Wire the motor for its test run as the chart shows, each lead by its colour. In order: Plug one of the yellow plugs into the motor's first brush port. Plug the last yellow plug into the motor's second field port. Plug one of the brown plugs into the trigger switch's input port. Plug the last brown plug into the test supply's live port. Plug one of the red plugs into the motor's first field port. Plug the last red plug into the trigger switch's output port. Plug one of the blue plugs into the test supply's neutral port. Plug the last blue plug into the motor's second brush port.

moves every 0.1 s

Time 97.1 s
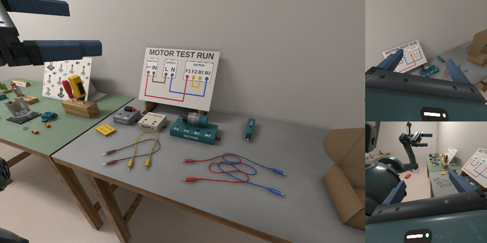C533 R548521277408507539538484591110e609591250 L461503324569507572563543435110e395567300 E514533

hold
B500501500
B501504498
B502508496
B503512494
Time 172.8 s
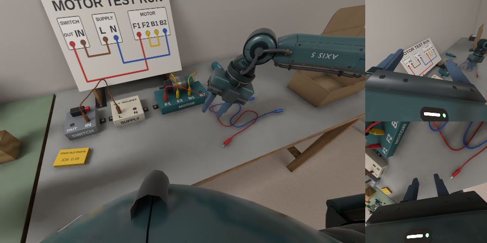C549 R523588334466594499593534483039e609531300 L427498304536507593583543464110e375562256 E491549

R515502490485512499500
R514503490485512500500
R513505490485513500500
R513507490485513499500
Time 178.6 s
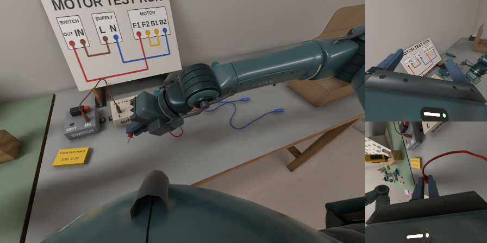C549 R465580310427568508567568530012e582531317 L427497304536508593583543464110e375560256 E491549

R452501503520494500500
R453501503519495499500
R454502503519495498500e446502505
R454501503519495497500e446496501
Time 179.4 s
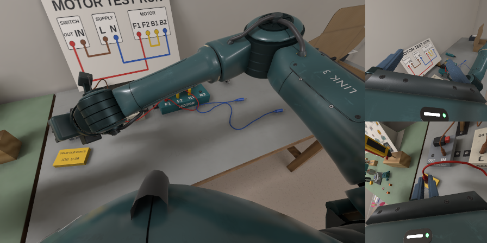C549 R426582313429563533563534570012e537530318 L427498304536507593583543464110e375561256 E491549

R464504516519496493500e459495486
R473509524518496493500e468496487
R485514528516497493500
R495515525513497494500
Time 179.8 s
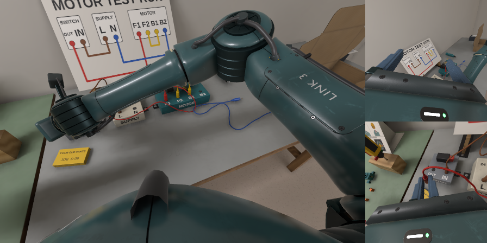C549 R416586322433560544560509579012e523528313 L427497304536507593583543464110e375561256 E491549

R500514518509498495500
R502510512506499497500
R501506506
R501503503501500499500
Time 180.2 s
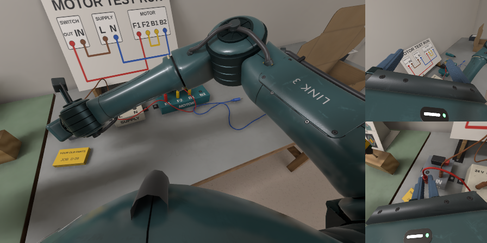C549 R417589326435559547559501581012e522530313 L427497304536507593583543464110e375561256 E491549

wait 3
R500500500
hold
hold
R492502506
R485505511
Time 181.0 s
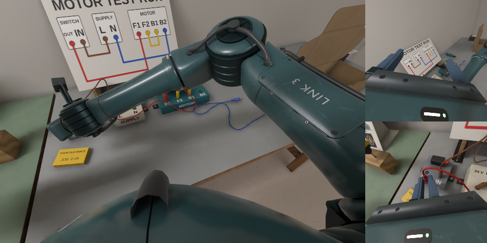C549 R416590328435559547559500581012e521530312 L427497304536507593583543464110e375561256 E491549

R481507514
R481506514
R484506512
R489506509501500500500
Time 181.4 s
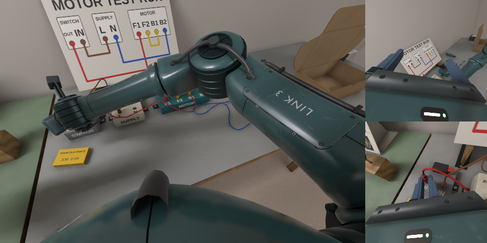C549 R408592333435560547559500581012e515534309 L427497304536507593583543464110e375561256 E491549

R494507505e496512498
R498508502e501514500
R500510500e500511500
R500511500
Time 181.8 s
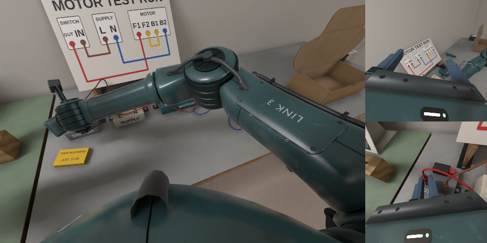C549 R406596334435559548559500581012e513539308 L427498304536507593583543464110e375562256 E491549

R501509500
hold
hold
R500510500499500498500
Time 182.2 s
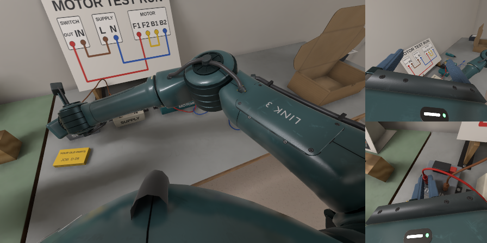C549 R406597334434558548559500581012e513540308 L427498304536507593583543464110e375562256 E491549

R500517500498500498500
R500519500498500498500
R501518500498500497500
R501519500
